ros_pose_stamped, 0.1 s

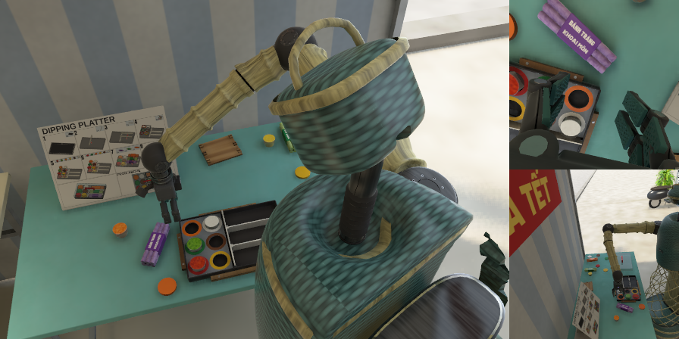R 679 79 919, -1 1 -100, 92 -39 -1, 75. Base. Camera -192 350 2039, 55 -38 -74, -60 -80 -3
pose: {position: {x: 0.6792, y: 0.0795, z: 0.9187}, orientation: {x: -0.835, y: -0.551, z: 0.001, w: 0.005}}
gripper: {position: 0.0751}
base: {forward: 0.0000, left: 0.0000, turn_left: 0.000}

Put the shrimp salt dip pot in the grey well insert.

pose: {position: {x: 0.7128, y: 0.1314, z: 0.9181}, orientation: {x: -0.835, y: -0.551, z: -0.003, w: 0.001}}
base: {forward: 0.0001, left: 0.0000, turn_left: 0.000}
